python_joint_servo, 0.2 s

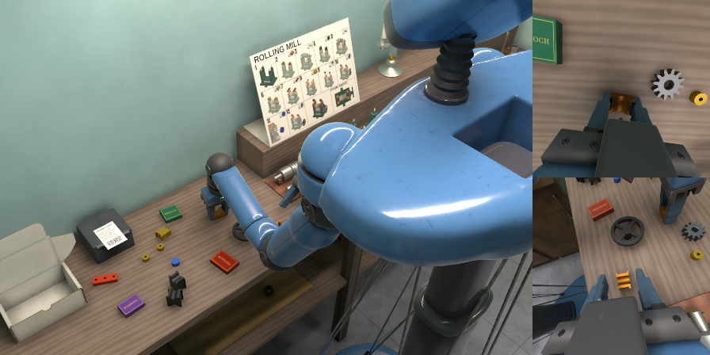R joints -11 -2 115 39 -93 -60, 429 -1 70, 12 67 -73, 99 -17 0, 50. L joints -8 22 84 0 -96 -2, 597 144 15, 17 -3 -99, -17 -99 0, 37. Torso joints 696. Base. Camera -410 781 1224, 57 -47 -67, -63 -78 1
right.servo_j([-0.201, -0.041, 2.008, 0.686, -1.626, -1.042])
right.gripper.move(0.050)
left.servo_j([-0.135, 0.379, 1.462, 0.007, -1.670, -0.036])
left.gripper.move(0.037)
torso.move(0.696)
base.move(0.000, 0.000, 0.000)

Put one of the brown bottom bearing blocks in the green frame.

left.servo_j([-0.135, 0.379, 1.461, 0.008, -1.669, -0.036])
left.gripper.move(0.052)
